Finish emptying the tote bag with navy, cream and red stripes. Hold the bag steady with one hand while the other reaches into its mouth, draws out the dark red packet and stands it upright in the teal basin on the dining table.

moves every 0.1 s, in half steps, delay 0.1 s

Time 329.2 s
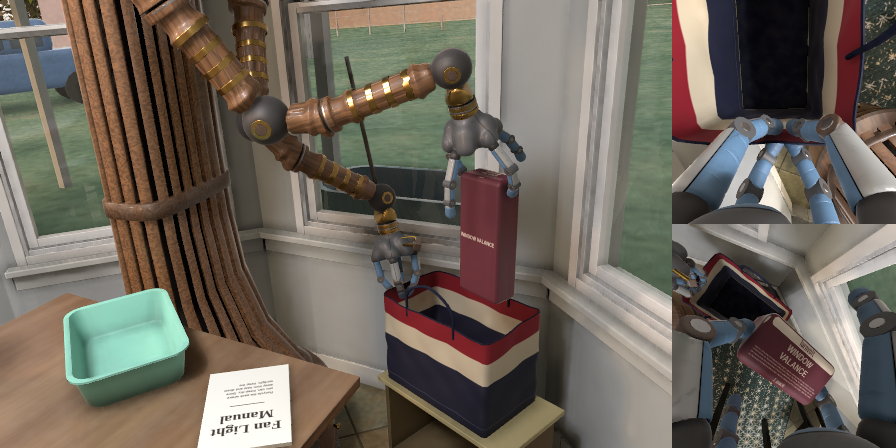C521 R577597551531593518551500414117t500436679i615500677m500572679r385500677e453555557 L533696612515597479484482403011t500518678i516501679m499487679r487499678e440563609

R496456500e514450511 L498500499e532478546
R497458498e514450511 Le535478546
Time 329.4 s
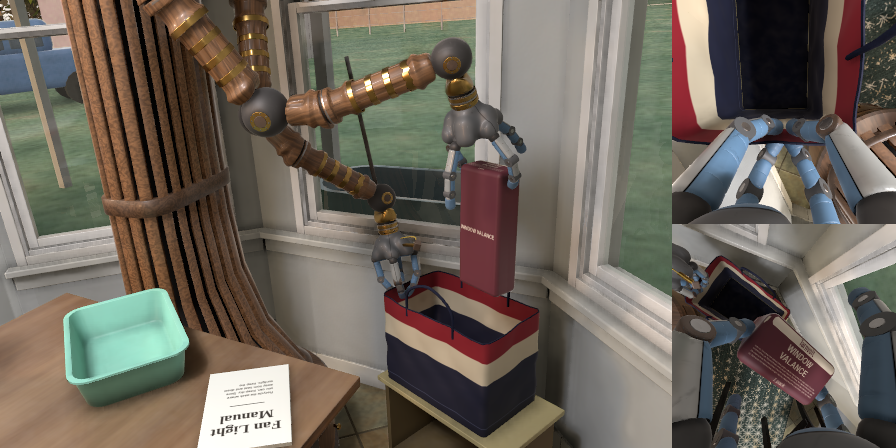C521 R577593551531593518551500414117t500436679i615500677m500572679r385500677e453550557 L533696612515597479484482403011t500517679i516501679m499487679r487499678e443559611

R497458498e514452511 Le537476547
R497460498e512452510 L498498499e537476547
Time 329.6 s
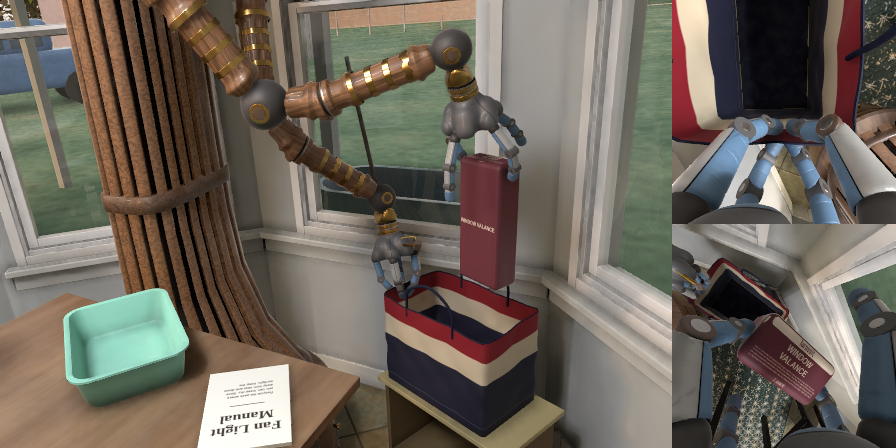C521 R577588551531593518551500414117t500436679i615500677m500572679r385500677e453546557 L533696612515597480484482403011t500517679i516501679m499487678r487500678e445556614

R497464498e512452510 Le540474546
R497466498e512452510 L496498500e543472544
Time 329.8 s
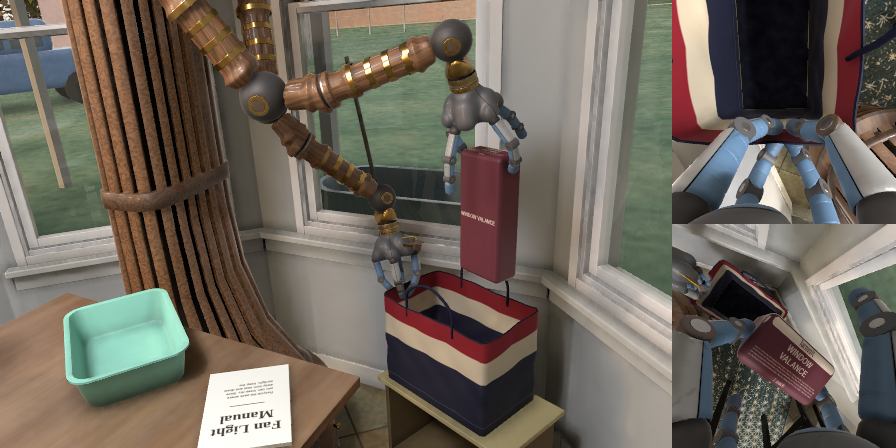C521 R577584551531593518551500414117t500436679i615500677m500572679r385500677e453542557 L533696612515597480484482403011t500517679i516501679m499487678r487499678e448553617

R496470500e511456512 L496496500e545472538
R494474498e511464512 L496496500e539478532
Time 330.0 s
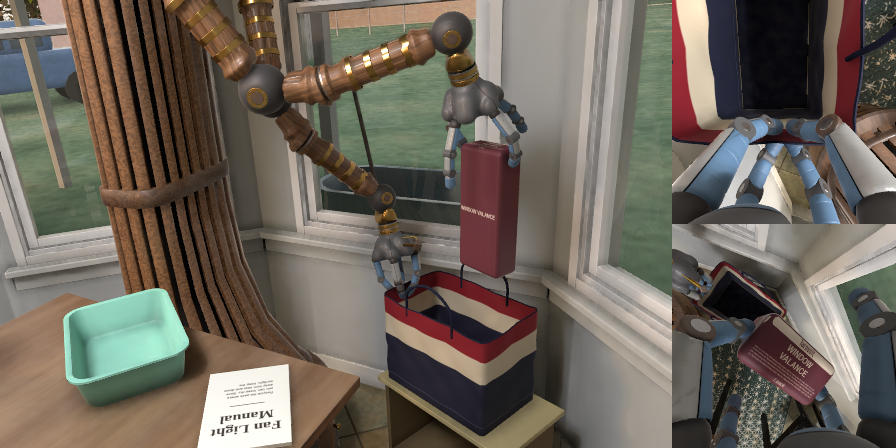C521 R577581551531593518551500414117t500436679i615500677m500572679r385500677e453538557 L533696612515597480484482403011t500517679i516501679m499487678r487500678e451550620

R494478498e514470511 Le533484526
R497482498e514476511 L496494500e528488520
